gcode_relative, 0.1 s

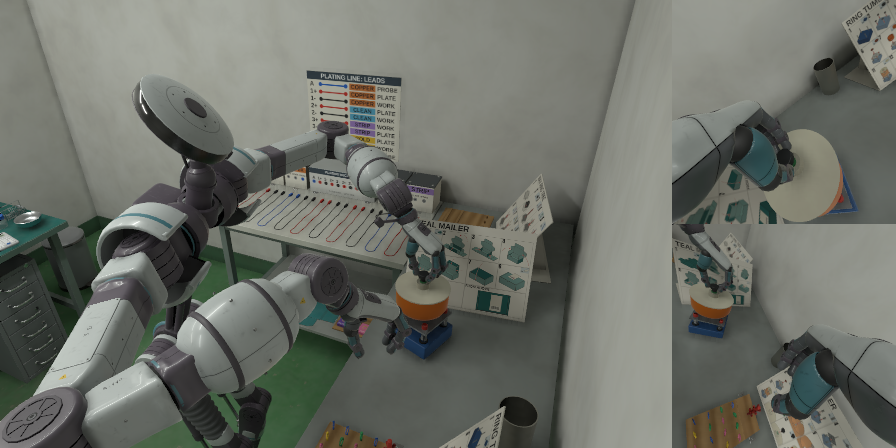R 546 -241 405, 0 0 -100, 87 50 0, 44, tips 21 26 153, 34 90 155, 9 91 155. L 628 227 265, -1 1 -100, -94 33 1, 23, tips 21 -36 153, 33 -80 154, 9 -79 154. Base. Camera 648 -963 1127, -20 84 -51, 98 21 -3

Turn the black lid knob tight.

T1 G91 G1 X0.0 Y0.0 Z0.0 A0.0 B0.0 C0.0 S44.6
T2 G91 G1 X0.1 Y0.2 Z0.5 A0.0 B0.0 C-7.4 S8.5
T2 M100 (thumb) 0.2 0.6 1.1
